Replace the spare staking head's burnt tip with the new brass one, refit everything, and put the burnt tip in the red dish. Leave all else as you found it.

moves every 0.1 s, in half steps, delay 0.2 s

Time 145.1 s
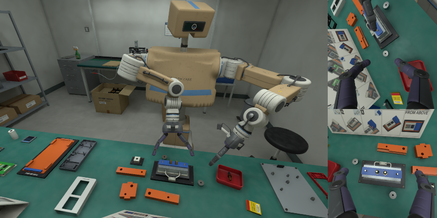C531 R513628368508582443401511502126t500415640i500585641e457542405 L555630355457590492560535572058t500537646i500463646e625558389

R397492526497484482500 L475572492506500457500
R395498528499484480500 L489572498505500461500
R395500528499484480500 L496554502504498471500
R397498526497484482500 L499534504502498483500
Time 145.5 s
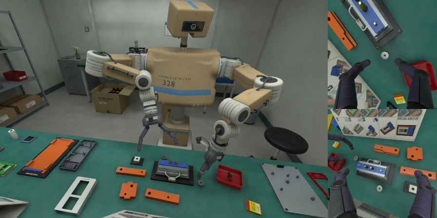C531 R493623372526579445404525489126t500415640i500584641e420547416 L548646352488599498568509573058t500537646i500463646e593560385

R408498523496486483500 L503516503499500492500
R420498520496488486500 L506508502
R446498513498490490500 L504502504499500499500
R462498509498494493500
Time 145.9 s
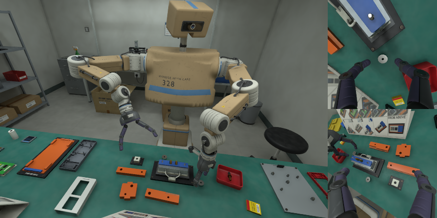C531 R472623377542573447409537479126t500416640i500584641e395556443 L548653352500600500568500573058t500537646i500463646e584563386

R482498505
hold
hold
L503498503
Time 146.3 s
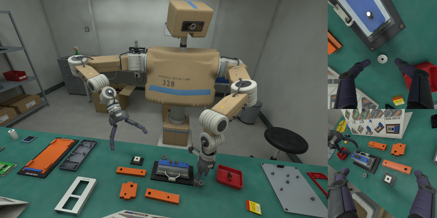C531 R465623378547571447412540475126t500416640i500584641e392558451 L548653352500600500568500574058t500537646i500463646e584563386

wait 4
R504498501 L504498504
R507498501 L507498504
hold
hold
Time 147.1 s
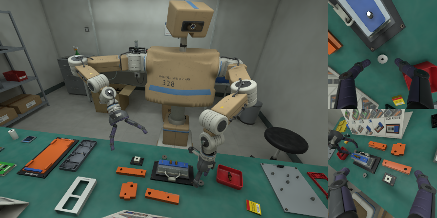C531 R466623378547571447412540475126t500416640i500584641e392558450 L548653352500600500568500574058t500537646i500463646e585563386

hold
L503508503t500492500i500508500
L504520504t500488500i500512500
L504522504t500488500i500512500
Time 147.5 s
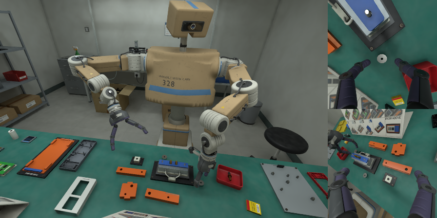C531 R466623378547571447412540475126t500416640i500584641e392558450 L548654352500600500568500574055t500536646i500465647e584564386

L503518503500500500500t500488500i500512500
L503512503t500498500i500503500
L503506503t500491497i500513496
Lt500484494i500524490
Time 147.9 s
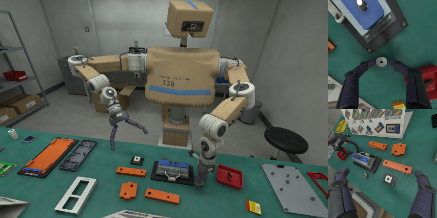C531 R466623378547571447412540475126t500416640i500584641e392558450 L549659352500600500568500574028t500522646i500478647e583567387

Lt500479491i500531486
Lt500480492i500529487
hold
hold
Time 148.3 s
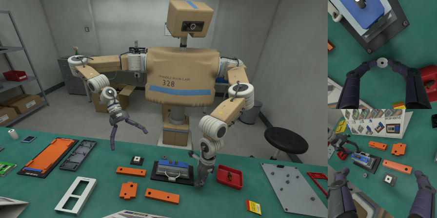C531 R466623378547571447412540475126t500416640i500584641e392558450 L549659352500600500568500573021t500519645i500482645e583567387

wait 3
L504494504
L504490504
L503480503
L503472503
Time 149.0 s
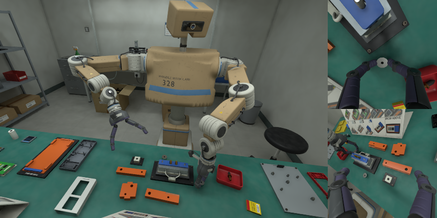C531 R466623378547571447412540475126t500416640i500584641e392558450 L549658352500600500568500573021t500519645i500482645e583567387

L502470504
L502470504
L503476503
L503486503
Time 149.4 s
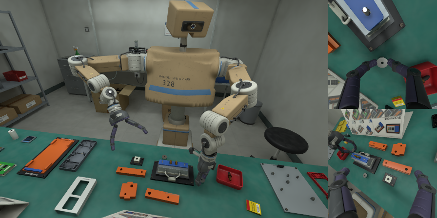C531 R466623378547571447412540475126t500416640i500584641e392558450 L549653352500600500568500573021t500519645i500482645e585563386

hold
hold
hold
hold
hold
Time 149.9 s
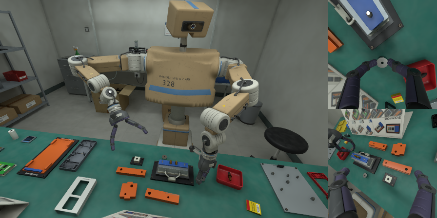C531 R466623378547571447412540475126t500416640i500584641e392558450 L549651352500600500568500573021t500519645i500481645e585562386

L498476509500494500500e496476502
L491454513500486500500e494462498
L481434518500480500500e490450502
L473430524500476500500e485446505
L458440532500472500500e474448509
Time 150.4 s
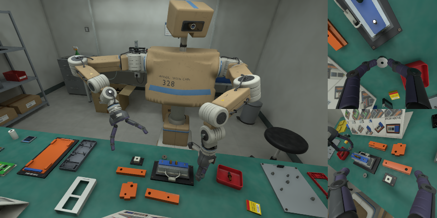C531 R466623378547571447412540475126t500416640i500584641e392558450 L546644354500600500561500579021t500519645i500482645e585555386

L449464540501472501500e461468514
L446482543501476501500e460488512
L450494541501478501500
L469508526500486500500
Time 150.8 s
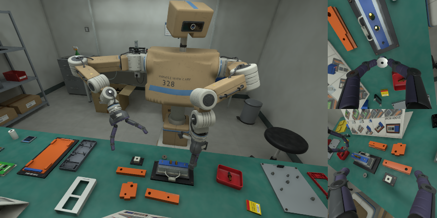C531 R466623378547571447412540475126t500416640i500584641e392558450 L535635361500600500544500590021t500519645i500481645e579547388

L485518514
L496514507
L502506504
hold
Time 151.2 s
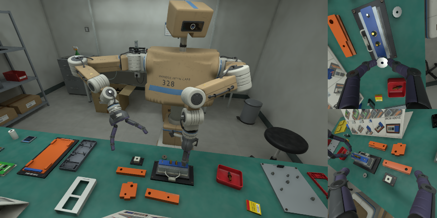C531 R466623378547571447412540475126t500416640i500584641e392558450 L530638364500600500539500592021t500519645i500481645e575550389

hold
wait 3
L501500501
L503504500
L501508501
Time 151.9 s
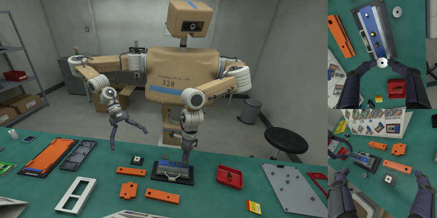C531 R466623378547571447412540475126t500416640i500584641e392558450 L530638364500600500539500592021t500519645i500481645e575550389

L503508503
L503506503
L503504503500508500500
L503500503500550500500
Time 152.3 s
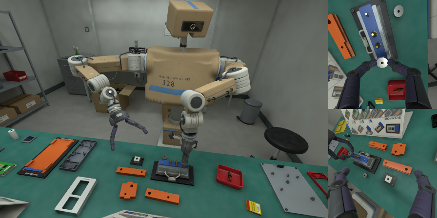C531 R466623378547571447412540475126t500416640i500584641e392558450 L530640364500600500539500592021t500519645i500482645e574552389

L503498503499594501500
L500498503499616501500e492476506
L502498504500622500500
L502498504500622500500
